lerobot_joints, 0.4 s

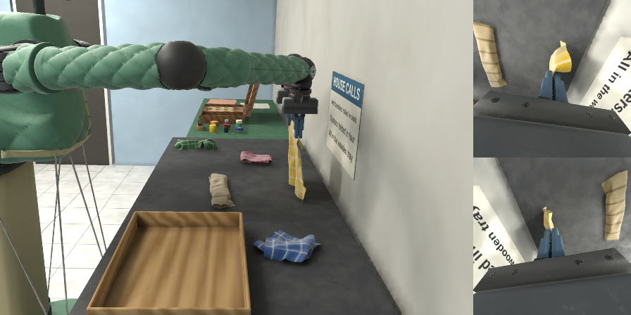R joints 96 26 -98 79 95 -85 -38, 925 -83 1096, 1 0 -100, -100 0 -1, 2. L joints 78 28 -71 80 76 -101 -40, 923 114 1095, 1 1 -100, 100 1 1, 2. Torso joints 758. Base. Camera 720 -1458 1431, 0 96 -29, 100 0 2
{"right_j1.pos": 95.7, "right_j2.pos": 26.5, "right_j3.pos": -98.2, "right_j4.pos": 78.8, "right_j5.pos": 95.0, "right_j6.pos": -84.9, "right_j7.pos": -38.3, "right_grip.pos": 2, "left_j1.pos": 78.5, "left_j2.pos": 27.6, "left_j3.pos": -70.5, "left_j4.pos": 80.1, "left_j5.pos": 76.0, "left_j6.pos": -101.4, "left_j7.pos": -40.2, "left_grip.pos": 2, "t1.pos": 757.7, "forward.pos": 0.0, "left.pos": 0.0, "turn_left.pos": 0.0}

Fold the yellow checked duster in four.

{"right_j1.pos": 93.7, "right_j2.pos": 31.2, "right_j3.pos": -100.0, "right_j4.pos": 91.3, "right_j5.pos": 92.2, "right_j6.pos": -81.4, "right_j7.pos": -30.3, "right_grip.pos": 1, "left_j1.pos": 73.3, "left_j2.pos": 32.5, "left_j3.pos": -71.0, "left_j4.pos": 92.5, "left_j5.pos": 75.1, "left_j6.pos": -99.9, "left_j7.pos": -33.2, "left_grip.pos": 5, "t1.pos": 756.6, "forward.pos": 0.1, "left.pos": 0.0, "turn_left.pos": 0.0}
